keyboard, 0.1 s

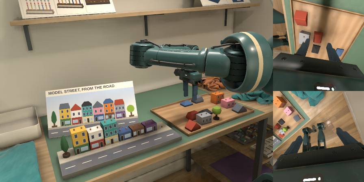R 722 192 1034, -12 99 -1, 99 12 5, 110. L 227 386 1001, -1 100 -1, -41 0 91, 55. Base. Camera 1290, -2 32 95, 100 7 0

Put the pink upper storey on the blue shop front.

L> d22 f2 w11
